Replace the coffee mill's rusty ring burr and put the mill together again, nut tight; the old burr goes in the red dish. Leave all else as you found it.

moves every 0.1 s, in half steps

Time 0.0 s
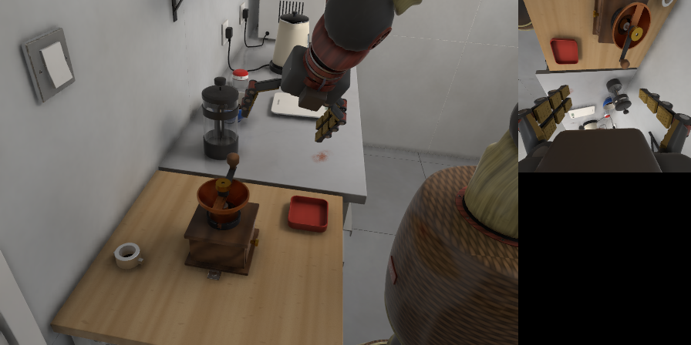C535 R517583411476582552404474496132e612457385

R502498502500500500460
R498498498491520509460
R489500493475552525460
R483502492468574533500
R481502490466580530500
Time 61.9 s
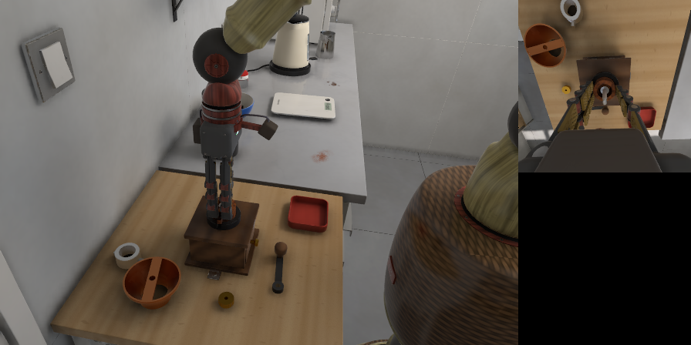C535 R491616396500600500518500598046e568476391

R502450502
R502440502
R502432502
R504430502
R513442508500500500500
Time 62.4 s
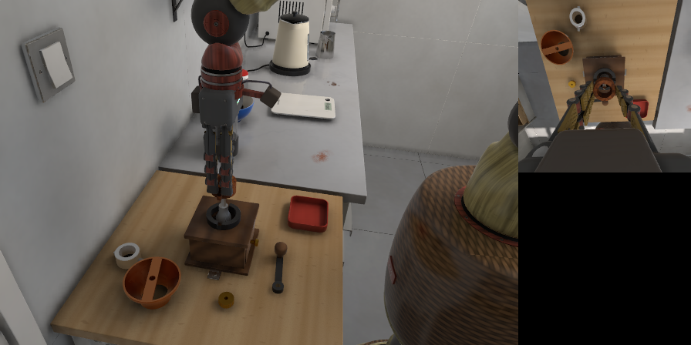C535 R491601396500600500518500598046e576470390

R526460517
R547484527
R570504540
R583520548500498500500
R589532550
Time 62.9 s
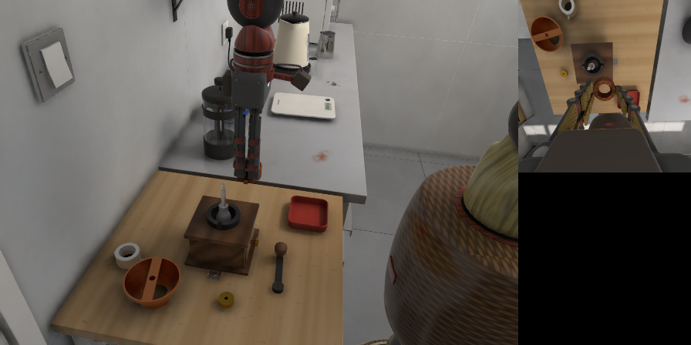C535 R505599404500600499517501598046e588466392

R587544548
R583550546
R581556545
R578562543
R570568538
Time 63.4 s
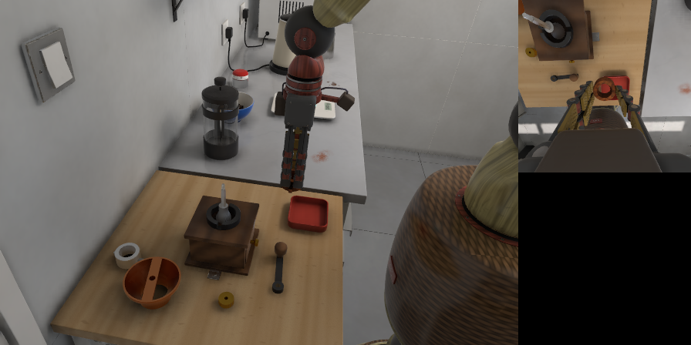C535 R527614416500600499517501599046e594466396

R563574533
R545570525
R527558513
R511538505502502500500
hold
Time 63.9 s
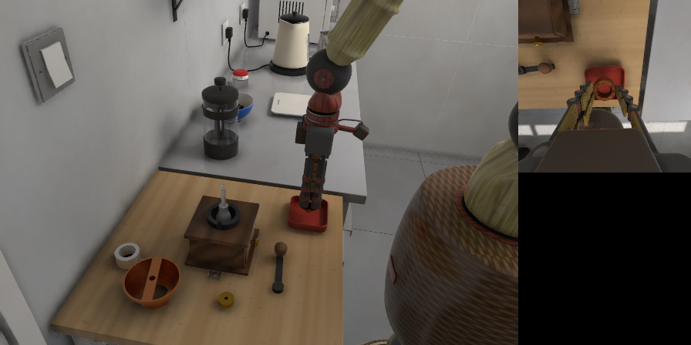C535 R537632422500600500518500598046e587472402

hold
hold
R502496500
hold
hold
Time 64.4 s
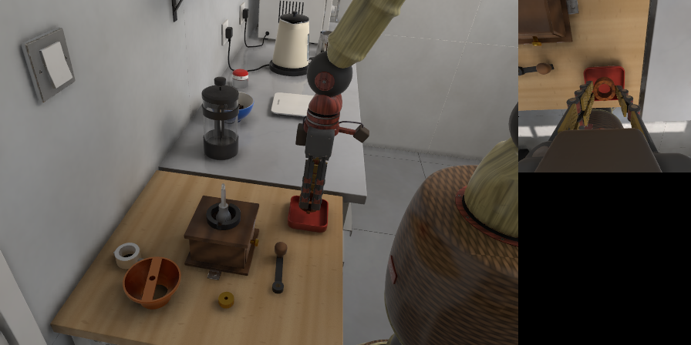C535 R538632422500600500518500598046e587472402

hold
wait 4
R502496498
hold
hold
hold
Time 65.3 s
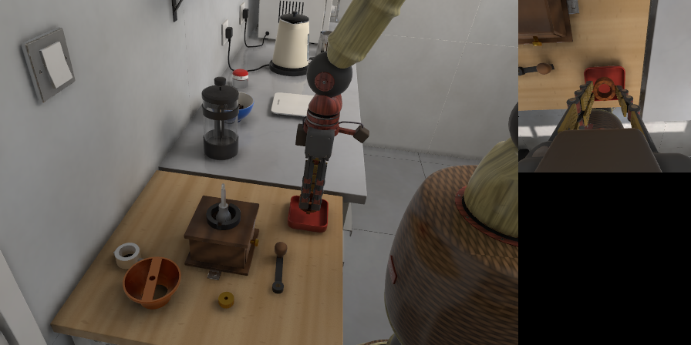C535 R538632421500600500518500598046e587472402

R504510500
R506524501
R504528500
R502524500
R502518500
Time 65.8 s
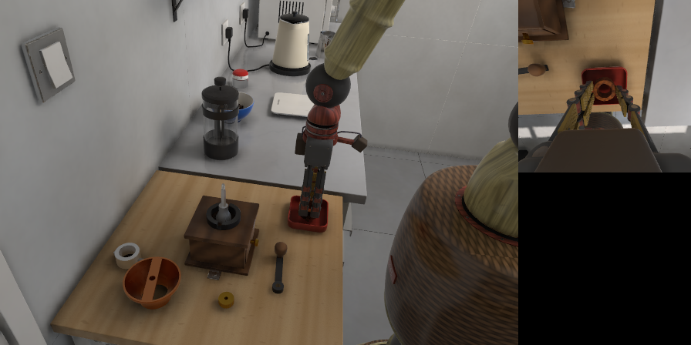C535 R538638422500600500518500598046e582476404

R504512500
R502504500
hold
R502500498
hold
R502502500500500500510
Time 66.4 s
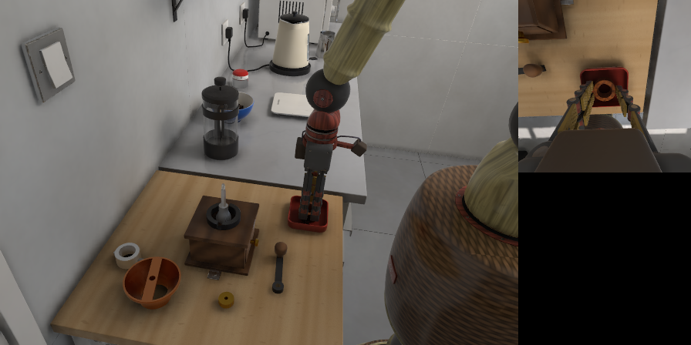C535 R538640422500600500518500598046e581477404

R502502500500500500509
hold
hold
hold
hold
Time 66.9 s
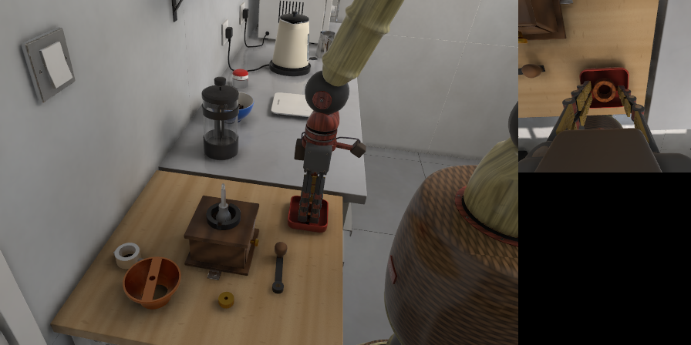C535 R538641422500600500518500598056e580477405

hold
hold
hold
R502472500500500500507
R500444500
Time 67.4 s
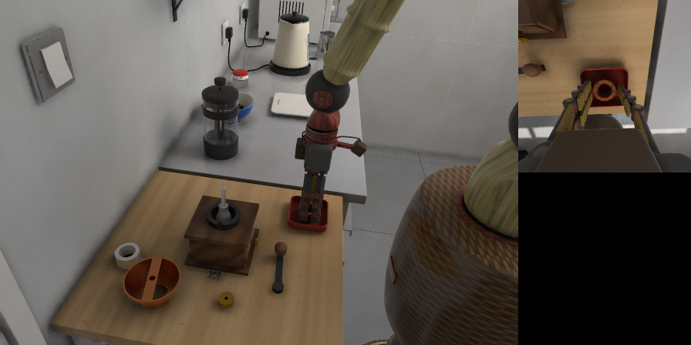C535 R538640421500600500518500598056e582476404

R496416498500502500500
R491400495500504500500
R477394491500506500500
R463398486500506500500
R446406480
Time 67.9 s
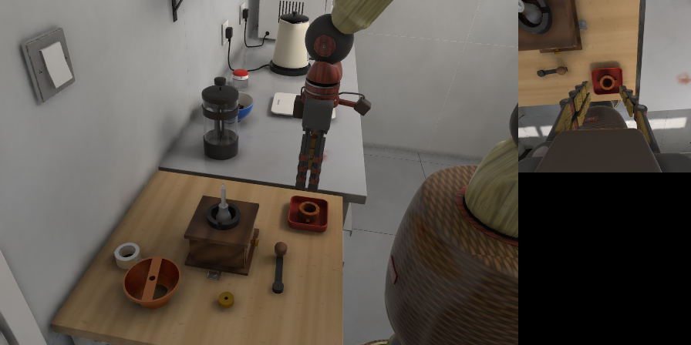C535 R534616420499600500521500598063e599465396

R432416474
R419434469500500502500
R409452466
R404468463
R400482461
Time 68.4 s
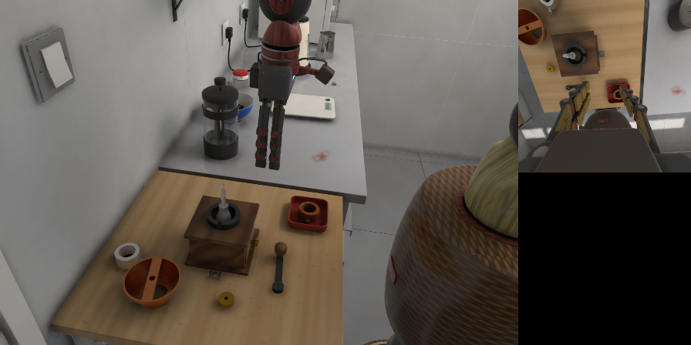C535 R510597411499600501522499598063e593464394

R398496460
R400508461500500504500
R402518461500502504500
R404524461500504504500
R405532463500506504500
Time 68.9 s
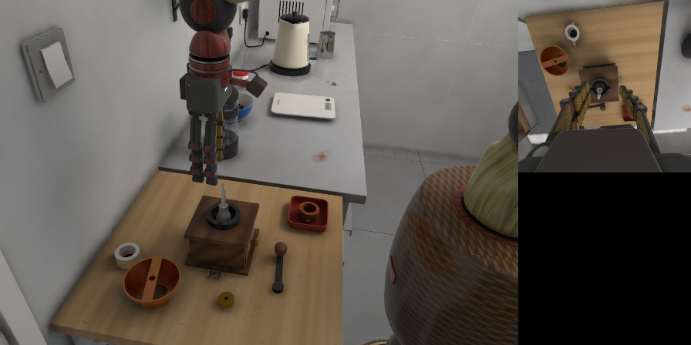C535 R485600401498600501523499597063e571473391

R407538463497506506500
R409546464497506506500
R413552468500506504500
R417560469500506504500
R423566471500508504500
